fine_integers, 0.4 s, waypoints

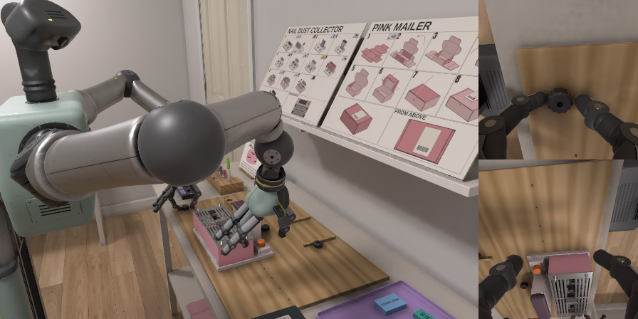R 465 -268 175, 1 25 -97, -100 1 -1, 74, tips 0 -47 145, 23 102 129, 0 45 146, -23 102 129. L 409 272 30, 0 0 -100, 99 -14 0, 29, tips 0 27 145, 23 -103 129, 0 -19 147, -23 -103 129. Base. Camera 145 -936 614, 35 88 -32, 92 -39 -4
46464,-26758,17502,-20741,20960,2557,7443,0,-4704,14475,2303,10236,12904,0,4509,14648,-2303,10249,12934,40904,27245,2967,-23691,-20623,-5,2899,0,2721,14473,2303,-10250,12932,0,-1948,14657,-2303,-10277,12877,0,0,0

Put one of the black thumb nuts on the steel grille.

46498,-26767,17485,-20736,20955,2565,7519,0,-4739,14474,2303,10168,12958,0,4507,14638,-2303,10244,12947,40922,27275,2914,-23693,-20624,-11,1175,0,2734,14466,2303,-10290,12921,0,-1190,14684,-2303,-10288,12853,4,-2,0
